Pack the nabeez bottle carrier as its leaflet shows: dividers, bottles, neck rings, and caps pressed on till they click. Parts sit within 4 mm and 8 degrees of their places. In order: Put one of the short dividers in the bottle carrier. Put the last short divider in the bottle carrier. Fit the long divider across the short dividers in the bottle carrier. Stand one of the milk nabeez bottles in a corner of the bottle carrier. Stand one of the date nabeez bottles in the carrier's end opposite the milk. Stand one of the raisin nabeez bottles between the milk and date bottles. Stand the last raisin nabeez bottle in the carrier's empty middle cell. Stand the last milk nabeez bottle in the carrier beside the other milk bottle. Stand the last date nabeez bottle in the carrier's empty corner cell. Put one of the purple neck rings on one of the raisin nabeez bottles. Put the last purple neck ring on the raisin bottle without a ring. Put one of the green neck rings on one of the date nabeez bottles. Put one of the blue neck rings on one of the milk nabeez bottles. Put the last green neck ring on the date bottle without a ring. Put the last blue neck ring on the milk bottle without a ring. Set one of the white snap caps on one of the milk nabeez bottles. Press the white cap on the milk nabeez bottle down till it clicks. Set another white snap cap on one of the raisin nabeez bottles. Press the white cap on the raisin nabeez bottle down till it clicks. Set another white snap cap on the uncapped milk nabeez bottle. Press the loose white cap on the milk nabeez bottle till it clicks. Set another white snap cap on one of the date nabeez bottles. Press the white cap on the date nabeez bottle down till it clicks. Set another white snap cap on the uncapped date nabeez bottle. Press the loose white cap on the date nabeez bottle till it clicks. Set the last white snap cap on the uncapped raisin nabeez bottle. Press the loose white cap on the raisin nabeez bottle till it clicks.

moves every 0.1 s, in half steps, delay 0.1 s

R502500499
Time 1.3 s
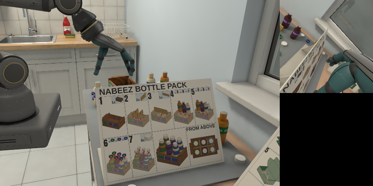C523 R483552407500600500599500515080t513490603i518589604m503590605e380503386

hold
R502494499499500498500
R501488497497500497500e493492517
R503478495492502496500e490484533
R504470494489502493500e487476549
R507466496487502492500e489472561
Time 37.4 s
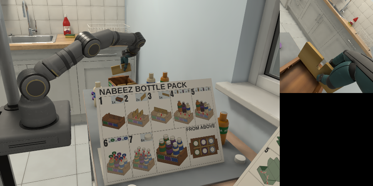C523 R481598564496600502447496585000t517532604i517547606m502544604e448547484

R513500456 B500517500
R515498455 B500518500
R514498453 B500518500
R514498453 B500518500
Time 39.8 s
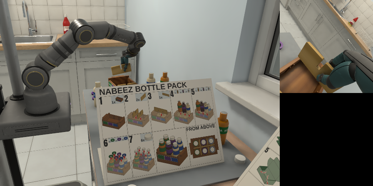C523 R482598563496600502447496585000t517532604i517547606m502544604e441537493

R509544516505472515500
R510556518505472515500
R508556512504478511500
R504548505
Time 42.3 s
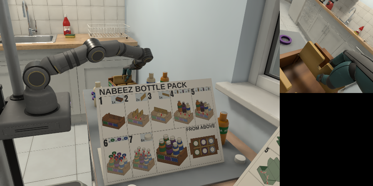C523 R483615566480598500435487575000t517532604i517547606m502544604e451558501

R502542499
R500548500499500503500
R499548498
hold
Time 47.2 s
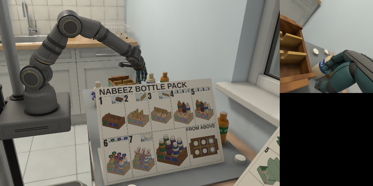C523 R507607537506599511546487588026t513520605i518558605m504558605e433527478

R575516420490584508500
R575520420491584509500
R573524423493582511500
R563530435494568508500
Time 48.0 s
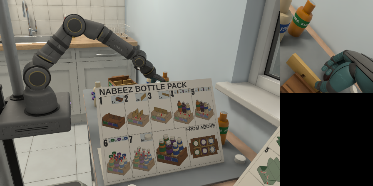C523 R527614515500600500595499530026t513520605i518558605m504558605e435531493

hold
hold
hold
hold
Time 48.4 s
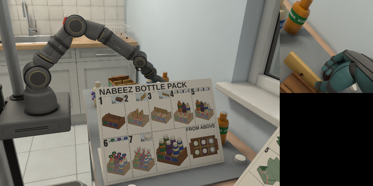C523 R528615515500600500596500527026t513520605i518558605m504558605e435531494

hold
hold
R500502500
hold
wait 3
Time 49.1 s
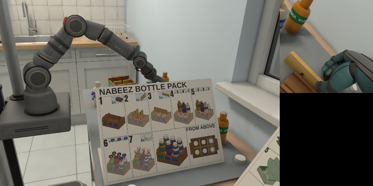C523 R527615515500600500596500527026t513520605i518558605m504558605e435531494

R501514496t500506500i500496500m500495500
R501528496503502501500
R501538496t500506500i500496500m500495500
R501536497t500506500i500496500m500495500
R499524498t500505500i500496500m500495500
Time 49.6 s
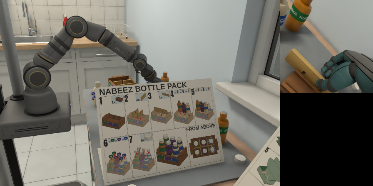C523 R527619514500600500596500527016t513525605i518555605m504554605e436532494

R499514498t500505500i500496500m500495500
Rt500505500i500496500m500495500
Rt500506500i500496500m500495500
Rt500501499i500496500m500500499
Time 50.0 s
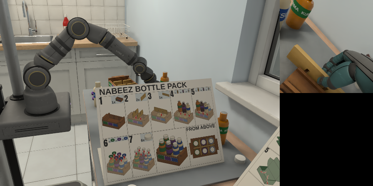C523 R527622514500600501596500527007t513530605i518550605m504549606e438533493

Rt500500499i500495500m500500499
Rt500510497i500496499m500496498
Rt502522492i499490495m500492497
Rt504533484i498484491m500489495
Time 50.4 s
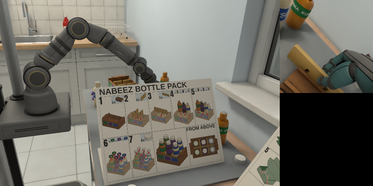C523 R527622514500600501596500527005t513530605i518547606m504548605e438533493

Rt504533482i498481490m501488494
Rt505532483m501487494
hold
Rt506532483
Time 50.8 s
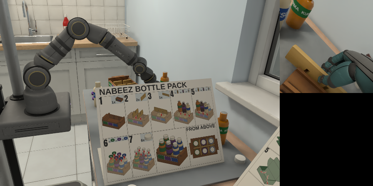C523 R527622514500600501596500527002t513533605i521547605m504548605e438533493

hold
hold
hold
hold
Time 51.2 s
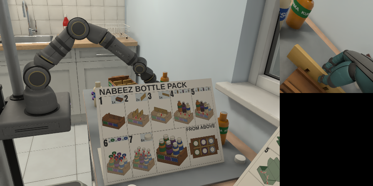C523 R527622514500600501596500527002t513533605i519547605m502548606e438533493

hold
hold
hold
R500474500
R497450503
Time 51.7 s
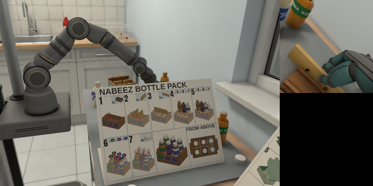C523 R527622514500600501596500527002t513533605i519547605m502547605e438533493

R484420516497498499500
R468406530497496499500
R456410540497494499500
R448422547498494501500
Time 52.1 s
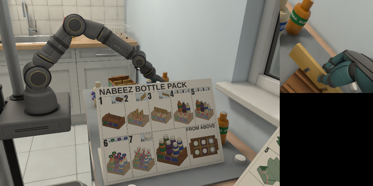C523 R526612516500600500596500528002t514533605i519548605m502547605e433530494

R434436560498492501500
R416442576498490501500
R396452594497488499500
R385462604497488499500
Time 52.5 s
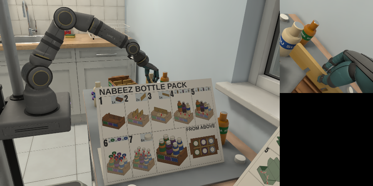C523 R516601525500600499595500531001t514533605i519548605m502547605e422524496

R378474610496486499500
R379480612496486499500e428484511
R382488609496486499500
R389496602497486499500
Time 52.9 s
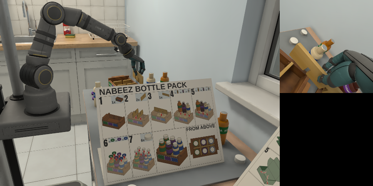C523 R498596542502600497592500538001t514533605i519548605m502547605e410519497

R415510579
R443520551
R470520525
R489512510501498502500
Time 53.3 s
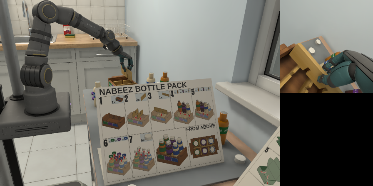C523 R483597555503600496590500543001t514533605i519548605m502547605e403519499

hold
hold
hold
hold
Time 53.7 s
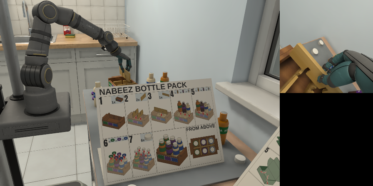C523 R482598557502600496590500544001t514533605i519548605m502547605e403519500

R499500498498490501500
R499504498496484501500
R499512498496484501500
R501522497
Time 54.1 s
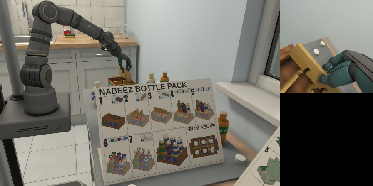C523 R481599557502600495588501548001t514533605i519548605m502547605e403519499

R501520497
hold
hold
hold
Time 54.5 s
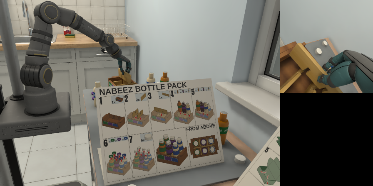C523 R481602557502600494586502551001t514533605i519548605m502547605e404519500

hold
R502508499501498502500
R502514499
R500516500
R499514503
R499510503502500499500
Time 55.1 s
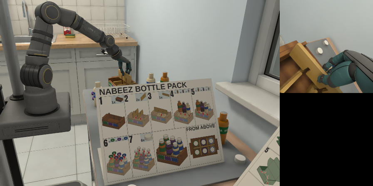C523 R481603557501600494586502552001t514533605i519548605m502547605e405520501

R501510502503500501500
R502512499505500503500
R501514497508500504500
R501512497
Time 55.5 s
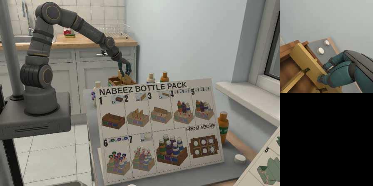C523 R481605557501600495586502552001t514533605i519548605m502547605e406520501

hold
hold
hold
hold
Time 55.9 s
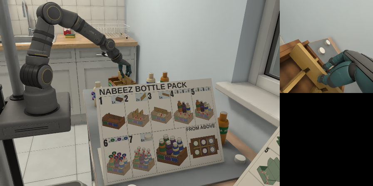C523 R481607557500600498586501552001t514533605i519548605m502547605e407520501

R501514497503500501500
R501528497
R501542497
R501546497
R501548497
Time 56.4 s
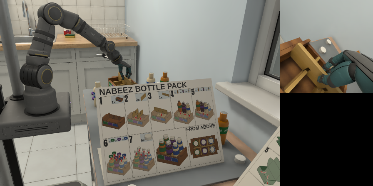C523 R481610557499600499586501552001t514533605i519548605m502547605e408521502

R499544498
R501532497
hold
hold
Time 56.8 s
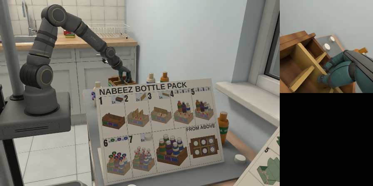C523 R481617557499600499586501552001t514533605i519548605m502547605e410523504

hold
Rt504525489i498486494m501491496
Rt501509497i499495498m500497499
Rt500499500i500501500m500501500
Rt500499500
Rt500499500i500502500m500502500
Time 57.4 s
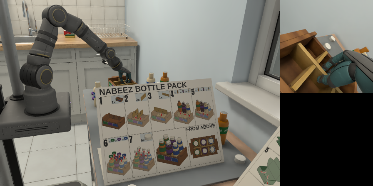C523 R481618557499600499586501552004t514532605i520549605m501547606e410523505

Rt500498500i500502500m500502500
R500500500t500494500i500506500m500506500
Rt499488499i499511500m501510500
Rt499485499i499516500m501513499
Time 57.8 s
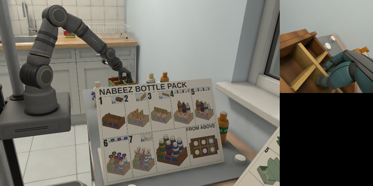C523 R481618557499600499586501552012t514527605i520553605m502551606e410523505

Rt499486499i499514500m501514500
Ri499508500m501509500
Ri499502500m501505500
hold
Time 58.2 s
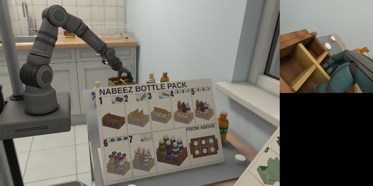C523 R481618557499600499586501552041t513513604i518567605m503566605e410523505

hold
R504496499
R508474499
R520446497
R550418498
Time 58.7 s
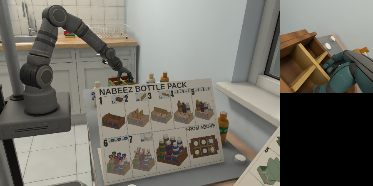C523 R482617557499600499586501552042t513512604i518567605m503566605e410523504

R577404498
R592410499
R595424500502500499500
R605432499
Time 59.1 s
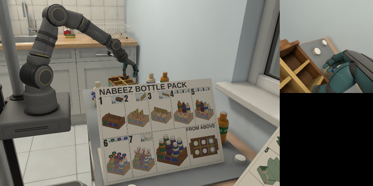C523 R491604557499600499586501552042t513512604i518567605m503566605e413522501

R618436499
R620450498
R609472498
R584502499
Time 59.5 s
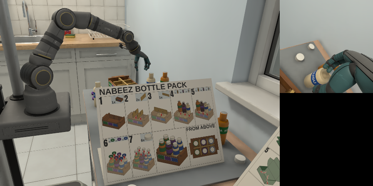C523 R508594557499600500586501551042t513512604i518567605m503566605e422527503

R561522499
R535524499
hold
hold
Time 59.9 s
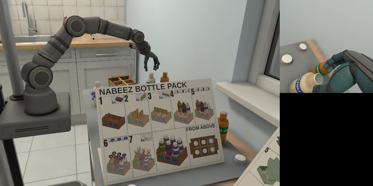C523 R519595557499600500586501552042t513512604i518567605m503566605e431534505

hold
hold
R499518498t500503500i500497500m500497500
R499534498501500497500t500505500i500495500m500495500
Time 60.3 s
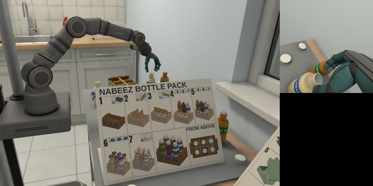C523 R520596557499600500586501552042t513512604i518567605m503566605e431534505

R499548498t500505500i500495500
R500546500t500504500i500495500m500495500
R500532500t500504500i500495500m500495500
Rt500504500i500495500m500495500
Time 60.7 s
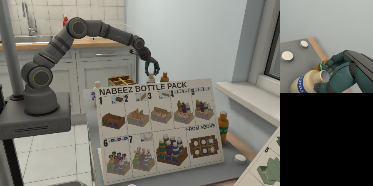C523 R520603557500600500586500552031t513517604i518561605m503561605e432535506

R501506497t500504500i500495500m500495500
Rt500504500i500495500m500495500
Rt500504500i500495500m500495500
Rt500499500i500495500m500495500
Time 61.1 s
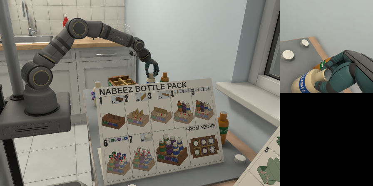C523 R520604557500600500586499552022t513520604i518556606m503555605e432535506

Rt500501500i500498500m500499500
Rt500509498i500495498m500498499
Rt501518496i499492497m500497498
Rt502521494i499489496m500495498
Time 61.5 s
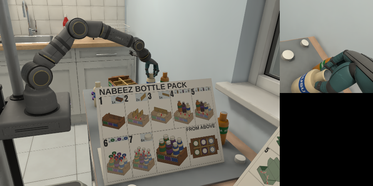C523 R520604557500600500586499552020t513520604i518554605m503553605e432535506

Rt502519494i499488496
Rt502519494i500487496m501493498
R499496498m501493497
R499488498
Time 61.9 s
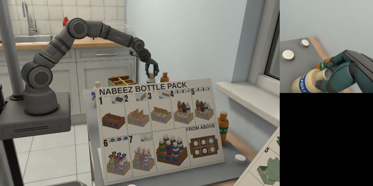C523 R520604557500600500586499552018t513522604i518554605m503553605e432535506

R497468497
R492446494
R480422490500498500500
R468408485
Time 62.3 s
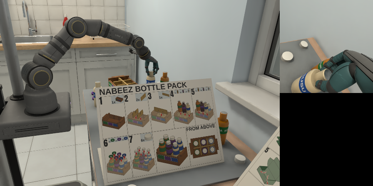C523 R519600557500600500586499552018t513522604i519553605m504553605e431534505

R456404481500496500500
R448408477
R434418471500496500500
R424428466500496500500
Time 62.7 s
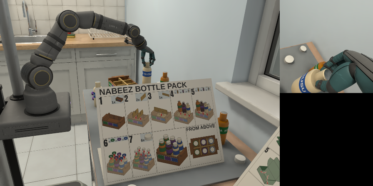C523 R513586554501600500585499553018t513522604i519553605m504553605e425527501

R414446463
R417466465499496503500
R434494471499496503500
R455516479
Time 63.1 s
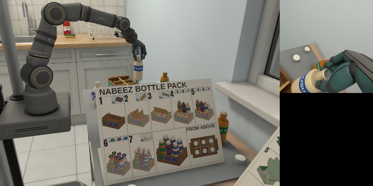C523 R500578549501600500584499555018t513522604i519553605m504553605e414519493

R475520489
R490514495
hold
hold
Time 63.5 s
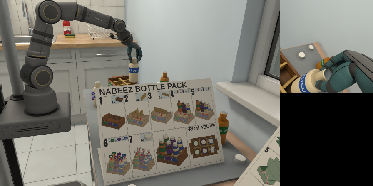C523 R495580547500600500583500556018t513522604i519553605m504553605e410517490

hold
R501506497t503519494
R499514498501500497500
R499526498
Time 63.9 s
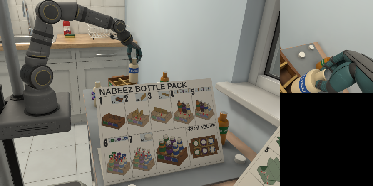C523 R495581547500600500583500556018t513522604i519553605m504553605e410517490

R499536498
R501548497
R501560497
R501564497
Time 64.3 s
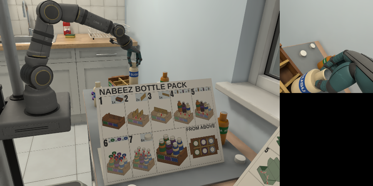C523 R495587547501600500583499556018t514522604i519553605m504553605e410518490

R501560497
R499548498
R500534500
R500520500
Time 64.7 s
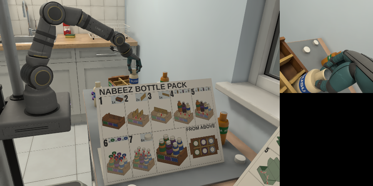C523 R495596547501600500583499556018t514522604i519553605m504553605e413519492

hold
R501502497
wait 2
Rt502514496i498490497m500495498
Rt501505499i499497499m500498499
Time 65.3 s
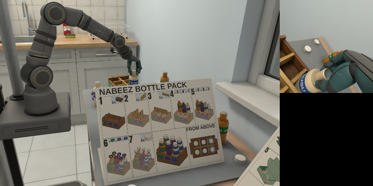C523 R495598547501600501583499556018t514522604i519553605m504553605e413519493

Rt500499500i500501500m500501500
Rt500499500i501501500
Rt500498500i501501500m500502500
Rt500498500i500502500m500502500
